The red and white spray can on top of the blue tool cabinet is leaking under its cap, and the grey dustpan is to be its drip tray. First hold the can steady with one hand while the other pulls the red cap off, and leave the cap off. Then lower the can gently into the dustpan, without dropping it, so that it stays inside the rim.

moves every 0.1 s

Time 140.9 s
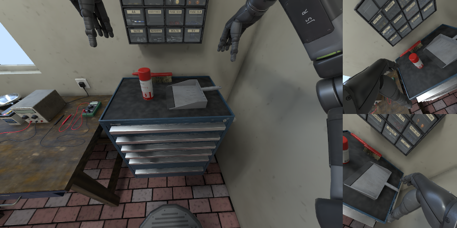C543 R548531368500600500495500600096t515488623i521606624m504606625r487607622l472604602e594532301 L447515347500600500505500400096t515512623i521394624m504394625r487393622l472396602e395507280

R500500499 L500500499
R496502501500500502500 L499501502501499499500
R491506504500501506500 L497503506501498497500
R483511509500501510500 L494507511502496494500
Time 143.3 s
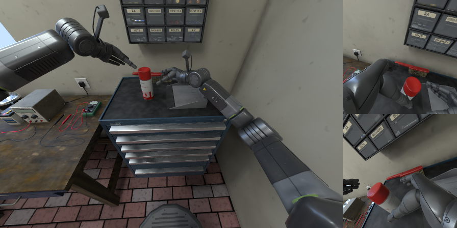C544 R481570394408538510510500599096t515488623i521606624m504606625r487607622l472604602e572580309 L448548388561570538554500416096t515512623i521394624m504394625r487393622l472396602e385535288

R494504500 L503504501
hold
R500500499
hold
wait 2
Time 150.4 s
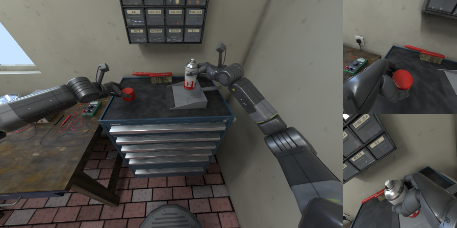C543 R523563400417538540544500590058t513512624i521584625m504585625r487585621l473580609e591581300 L437584379560570539554500416058t516488625i521416625m504416625r488421621l473422609e373552277

hold
hold
R500508499t506555479 L500508499
R500517499 L500516498
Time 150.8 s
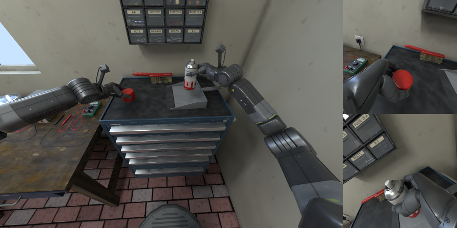C543 R522565400417538541544500590058t513512624i521584625m504585625r487585621l473580609e591582300 L437586379560570539554500416058t516488625i521416625m504416625r488421621l473422609e373552277

R500526499 L500521498
R501526499 L500519499
R501522498 L500515499
R501516498 L501511499
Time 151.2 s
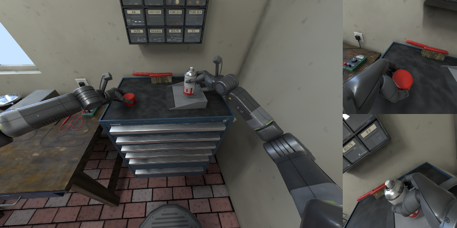C543 R523573400417538541544500590058t513512624i521584625m504585625r487585621l473580609e592586297 L437592379560570539554500416058t516488625i521416625m504416625r488421621l473422609e373556277

R500510498 L501507499
R500507499 L500506499
R500506499 L500506499
R500506499 L500506499
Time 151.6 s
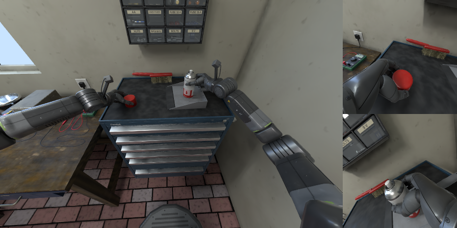C543 R523577400417538541544500590058t513512624i521584625m504585625r487585621l473580609e592588296 L437595379560570539554500416058t516488625i521416625m504416625r488421621l473422609e374557277

Rt507555479
hold
hold
R500501499
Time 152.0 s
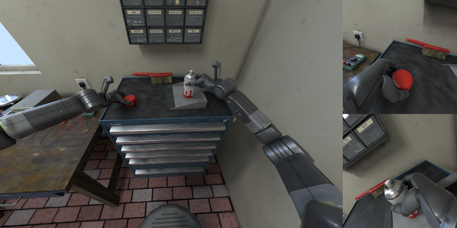C543 R523578400417538541544500590058t515512624i521584625m504585625r488584621l473580609e592588296 L437596379560570539554500416058t516488625i521416625m504416625r488421621l473421609e374557278

hold
Rt501530494i500483498m500491498r500496500 L500501499t500470494i499518498m501510498r500504500
Rt499500500i500499500m500500501r500501500 L499501498t499500500i500501500m500501500r500501500
Rt500499500i500501500m500501500l500501500 Lt500501500i500499500m500499500r500499500l500499500
Rt500499500i500502500m500502500r500502500l500502500 Lt500501500i500498500m500498500r500498500l500498500
